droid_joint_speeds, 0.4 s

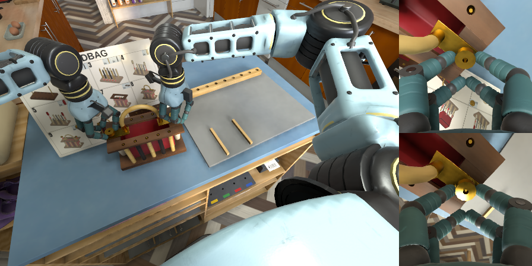R joints 104 45 -105 106 -82 83 -59, 463 -166 147, 0 0 -100, 47 -88 0, 22, tips 18 -19 131, 19 20 131, -19 7 127, -19 -7 128. L joints 104 14 -108 74 107 -80 -5, 530 39 146, 0 0 -100, -47 88 0, 22, tips 19 18 131, 19 -20 131, -19 -6 127, -19 8 127. Torso joints 748. Base. Head -31 54. Camera 118 -38 559, 51 -30 -81, -51 -86 0

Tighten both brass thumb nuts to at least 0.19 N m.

[-0.08, 0.01, 0.08, -0.12, -0.02, 0.05, -1.89, 0.72, 0.000, -0.011, 0.001, 0.000, 0.008, 0.001, 0.000, 0.034, 0.009, 0.000, -0.034, 0.009, 0.16, 0.08, -0.18, 0.22, 0.13, 0.12, 2.08, 0.72, 0.000, 0.011, 0.000, 0.000, -0.012, -0.001, 0.000, -0.034, 0.009, 0.000, 0.031, 0.009, 0.000, 0.000, 0.000, 0.000, 0.00, 0.00]
